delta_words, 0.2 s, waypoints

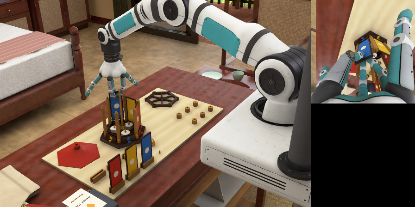R -191 702 1356, -1 100 1, 40 1 -92, 6, tips 0 -9 147, 106 -34 136, 7 10 146, -7 9 147, -105 -34 135. Base. Camera 875, -2 49 87, 100 4 0

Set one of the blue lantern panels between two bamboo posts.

R right 2 near 3 close 6t500503498i503499497m499498499r502498498l500500500 B500500500
